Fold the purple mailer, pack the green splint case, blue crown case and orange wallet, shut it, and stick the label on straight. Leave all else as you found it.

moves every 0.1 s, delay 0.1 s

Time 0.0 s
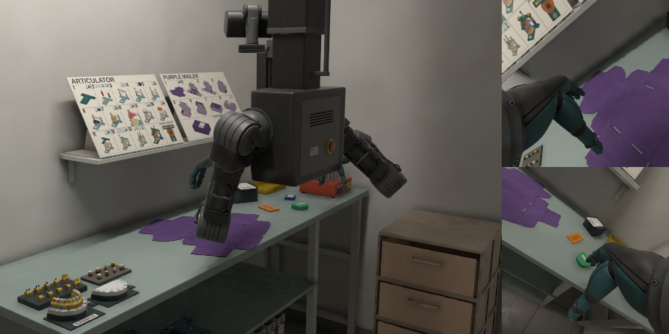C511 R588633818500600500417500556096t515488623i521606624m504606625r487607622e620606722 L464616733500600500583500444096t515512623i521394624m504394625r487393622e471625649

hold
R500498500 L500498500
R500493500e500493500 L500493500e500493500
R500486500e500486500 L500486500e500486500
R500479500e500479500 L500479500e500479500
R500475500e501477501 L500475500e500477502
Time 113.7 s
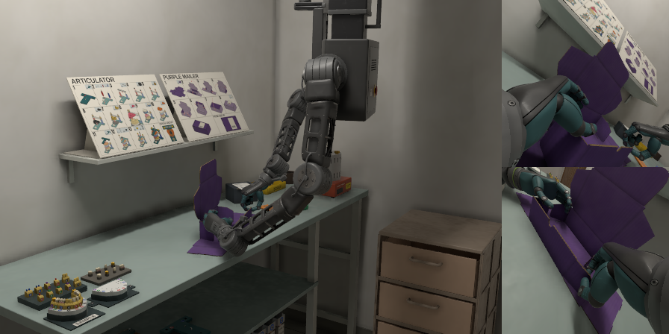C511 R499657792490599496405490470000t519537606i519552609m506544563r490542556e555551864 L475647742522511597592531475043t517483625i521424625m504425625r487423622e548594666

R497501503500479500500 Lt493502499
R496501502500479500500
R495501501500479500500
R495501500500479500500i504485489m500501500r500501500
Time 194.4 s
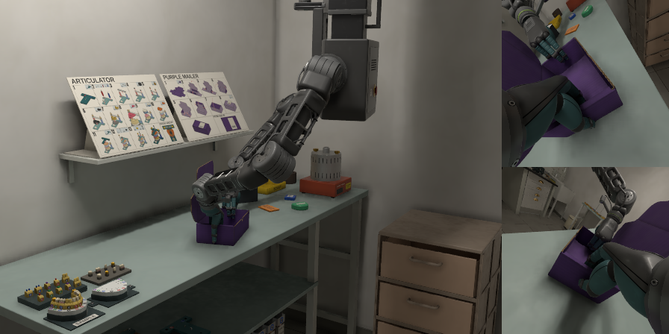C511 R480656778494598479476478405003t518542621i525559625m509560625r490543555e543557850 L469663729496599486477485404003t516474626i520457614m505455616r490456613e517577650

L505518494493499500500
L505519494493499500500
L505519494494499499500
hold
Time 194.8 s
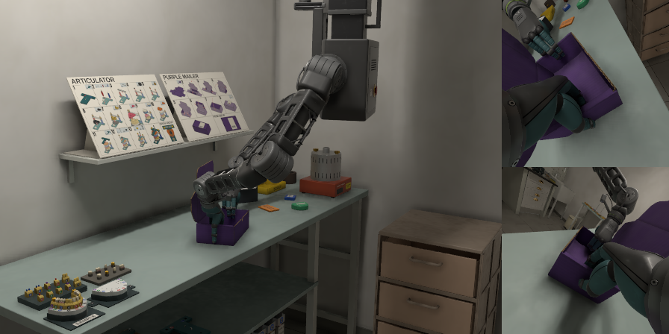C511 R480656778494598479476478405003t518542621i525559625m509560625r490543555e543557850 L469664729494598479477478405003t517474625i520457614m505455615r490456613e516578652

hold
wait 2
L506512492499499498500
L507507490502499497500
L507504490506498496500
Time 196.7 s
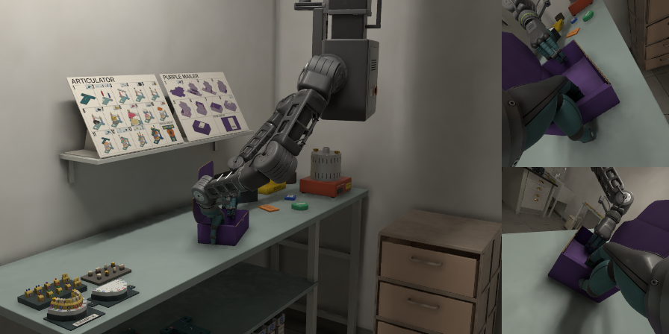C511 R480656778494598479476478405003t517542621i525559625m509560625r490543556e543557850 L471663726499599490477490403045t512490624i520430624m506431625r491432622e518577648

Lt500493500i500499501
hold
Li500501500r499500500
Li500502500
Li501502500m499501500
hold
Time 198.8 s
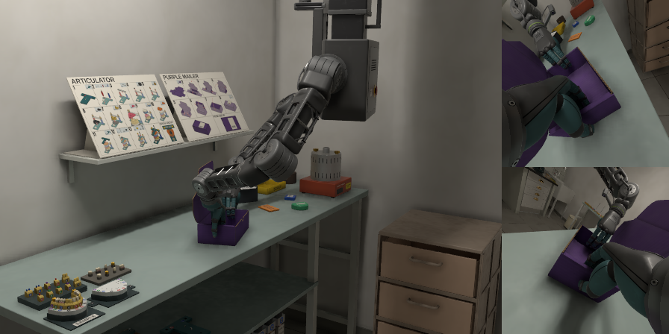C511 R481656778494598480476479405010t517538622i525563625m509563625r490543556e543557850 L472655726499599490477490403040t512482624i522427626m504427625r487427622e518574644

R502475500t498463502i499531500m498529501r500498509 L502463489505493497500
R501464502500501499500i499520500m498520501 L499474485508489496500
R507463506500507499500m498510500 L499484483510487496500
R515471512500513498500t500496500 L499489483510487496500
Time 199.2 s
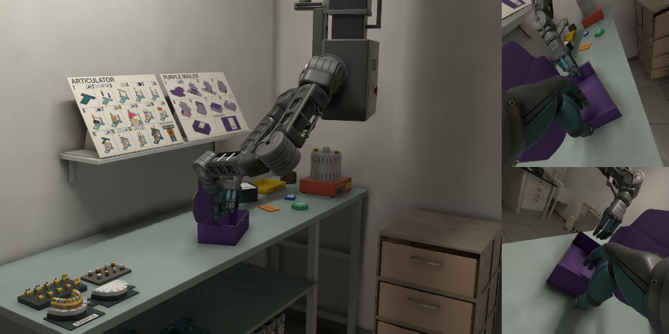C511 R482648778495598480475479405079t515501625i524595626m508594626r490540564e542550855 L473639722503600496486497401038t512481624i521428625m504427625r487427622e520568634

R522483516500518498500 L499492483510487496500
R523493518500520497500t500499500 L498492483510487496500
R523499518500520497500 L498493482509487496500
R523501518500520498500 L498493482509487496500
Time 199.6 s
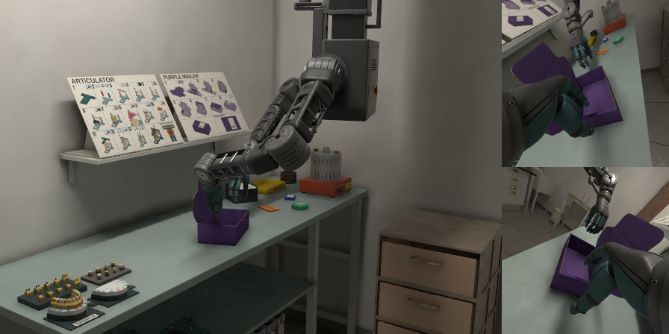C511 R489639784493598482454480413086t515497624i524597625m506597626r490540566e547538865 L472635716507599511504511401038t512481624i521428625m504427625r487427622e526562626

R523500519501521498500 L498493483510486497500
R524501519501521497500 L498493483510486497500
R522500518501521497500 L498494485509487496500
R522500518500520498500e523500513 L496494486509487496500
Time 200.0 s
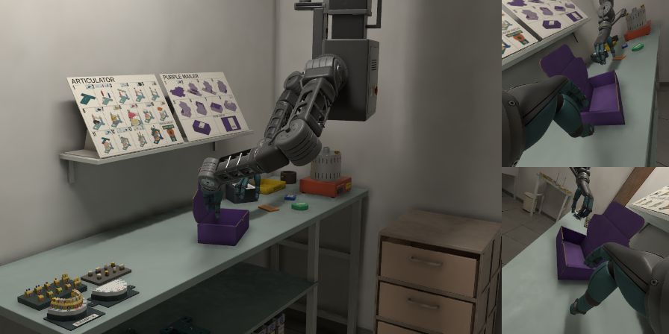C511 R498639791491598484431483430086t515496624i524597625m506597626r490540566e552532870 L472632710509596526524523406038t512481624i521428625m504427625r487427622e533558620

R522500518500520498500e533507516 L495495488509487496500
R523500518500520498500e538512515 L495496490508486497500
R523500518501521498500e540514513 L493496492508486497500
R522499518501521498500e542514511 L492496493507486496500
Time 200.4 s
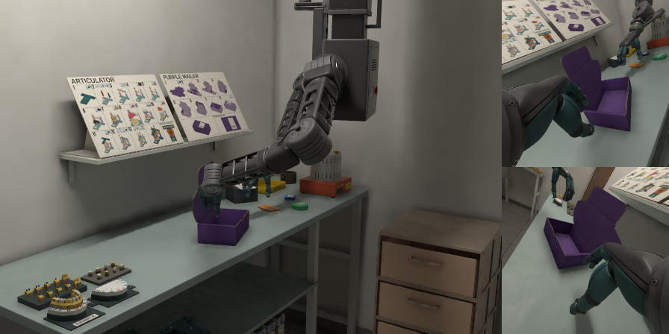C511 R507639799490599487413485452086t515496624i524597625m506597625r490540566e564533876 L470629705508592539542532415038t512481624i521428625m504427625r487427622e539557617

R522500518500520498500e543515508 L491497495507485496500
R522500518500520498500e538510506 L490497496507485496500
R522500519501521498500 L490497498507485496500
R522500518501521497500 L489498499507485496500
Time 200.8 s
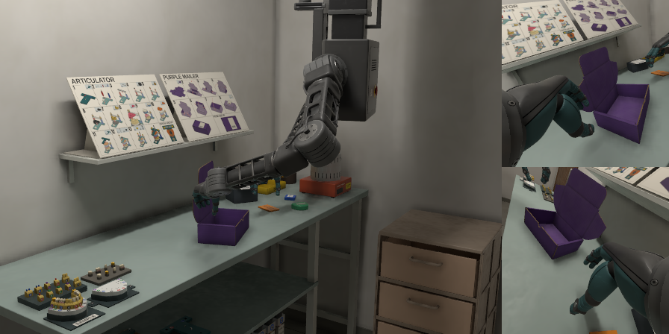C511 R515639805490599490404488475086t515496624i524597625m506597625r490540566e580538880 L466628704504588547558537427038t512481624i521428625m504427625r487427622e545558617

R522500518500521498500 L488498500507485497500
R522500518500520498500 L488498500506485497500
R522500519501520498500 L489498500506486496500
R521500519501521498500 L488498500506486496500
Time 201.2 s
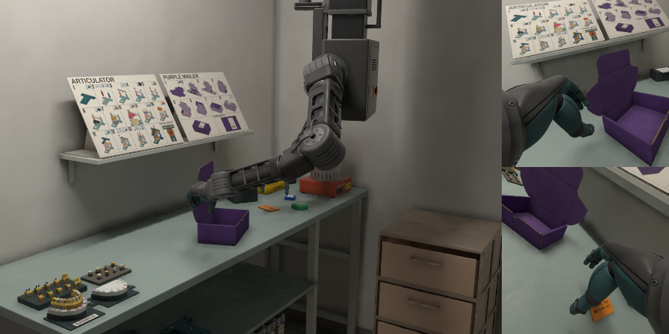C511 R525639814491599494401492508086t515496624i524597625m506597625r490540566e589539880 L461626704497582557575539447038t512481624i521428625m504427625r487427622e548561619

R522500518500521498500 L489499501507485496500
R523500518500521497500e510498501 L489498502507485496500
R522500519501520497500e508498501 L489498501506485496500
R521500519501520498500e508498501 L487497500506485497500
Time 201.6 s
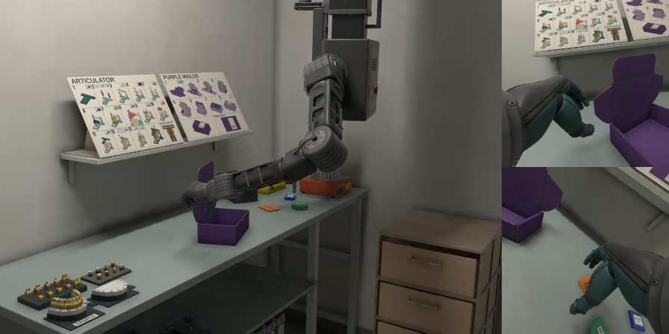C511 R535639821493600496407495536086t515496624i524597625m506597625r490540566e595539881 L456625704490577563586538467038t512481624i521428625m504427625r487427622e549562619

R522500518501521498500 L488498500506485496500
R523500519500521497500 L489499502507485496500
R522500518500521497500 L488497501506485496500
R520500517501519498500 L489498501506486497500
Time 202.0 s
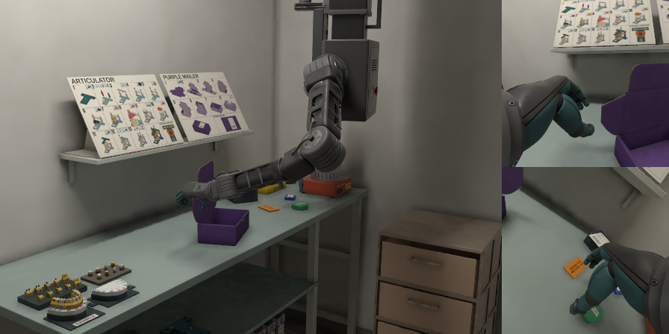C511 R544639829495600499421497561086t515496624i524597625m506597625r490540566e599538881 L451624704480573566593535489038t512481624i521428625m504427625r487427622e548563619

R514500511501512498500 L493499500504491498500
R506500505500505499500
hold
hold
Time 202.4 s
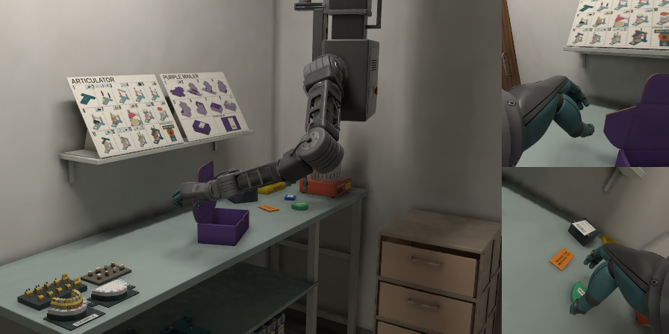C511 R549638834498600500433498574086t515496624i524597625m506597625r490540566e601537881 L448624705474569567595532504038t512481624i521428625m504427625r487427622e547563620

L500500500
hold
R499500500 L499499501
hold
L499499501
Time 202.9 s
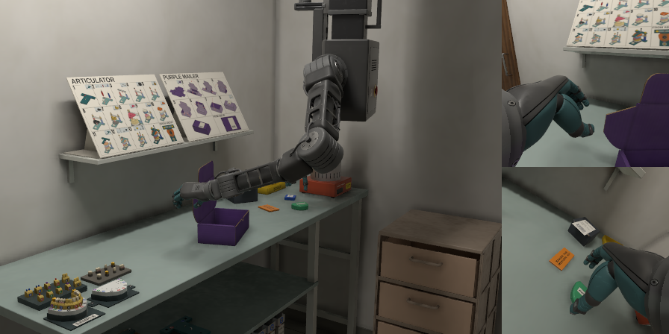C511 R549638834498600500433499574086t515496624i524597625m506597625r490540566e601537881 L448623705474569567595533503038t512481624i521428625m504427625r487427622e547563620

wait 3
R500500499
R499500499
R499500498
R498500496
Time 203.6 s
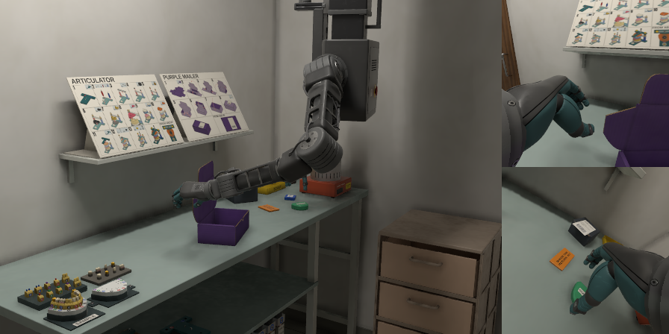C511 R549638834498600500433499574086t515496624i524597625m506597625r490540566e601537881 L447623705474569567594533503038t512481624i521428625m504427625r487427622e546563620

R498501494499499500500e504505498
R498501493e507506498
R499501494498499501500e510506497
R497501493e509508497
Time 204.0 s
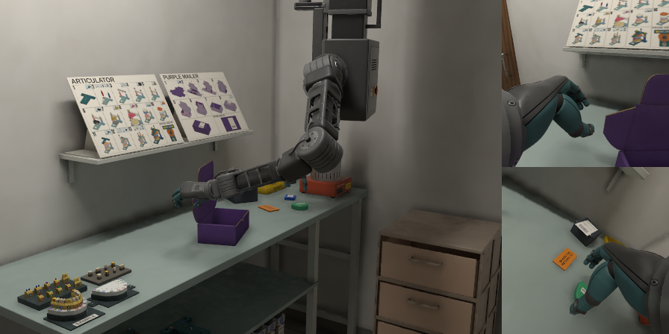C511 R548639831498600499433499574086t515496624i524597625m506597625r490540566e602539880 L448623705474569567595532503038t512481624i521428625m504427625r487427622e546563620

R497500494498499501500e510507496
R498500494e511507496
R498500496e512508495
R499501497499500500500e513507495
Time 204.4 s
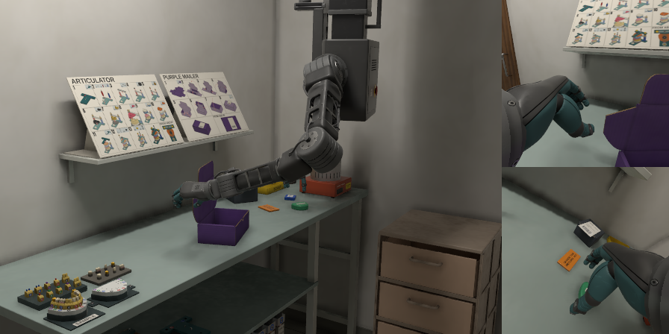C511 R547639829497600496432500573086t515496624i524597625m506597625r490540566e606542879 L447623705474569567595533503038t512481624i521428625m504427625r487427622e546563620

Re514506495
R500500501e514505495
R500499502e514504495
R501499503501501500500e514503496
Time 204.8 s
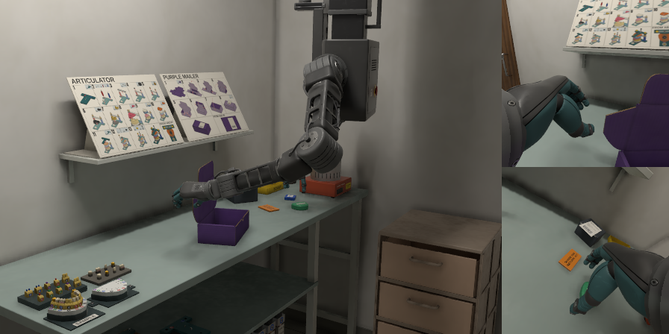C511 R547639829497600496432501573086t515496624i524597625m506597625r490540566e611545877 L447623705474569567594533503038t512481624i521428625m504427625r487427622e546563620

R502499506e514502495
R502500507502501500500e513502495
R502500507e512500496
R502500506502500500500e510500497
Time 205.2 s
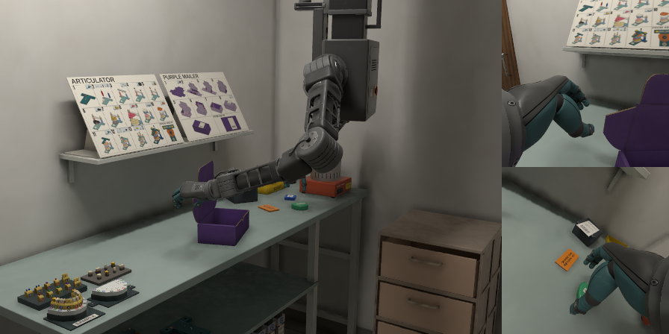C511 R548639831497600497433500574086t515496624i524597625m506597625r490540566e617545875 L448623705474569567595532503038t512481624i521428625m504427625r487427622e546563620

R503500506e509499497
R502499506e508498498
R502499505501501500500e506499498
Re503500500
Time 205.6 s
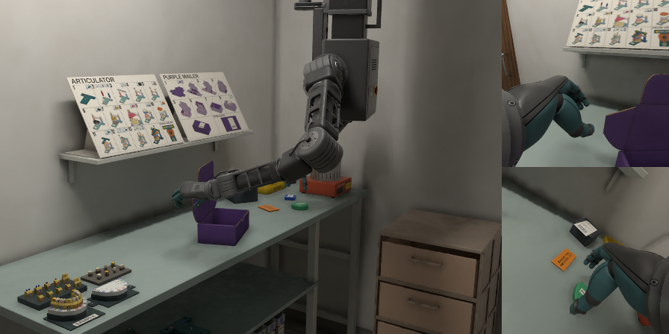C511 R549639833497600499433499574086t515496624i524597625m506597625r490540566e620545874 L447623705474569567595533503038t512481624i521428625m504427625r487427622e546563620

R501500501
hold
hold
hold
R505512506500506499500 Lt503499500i503500500m502500500r501521486
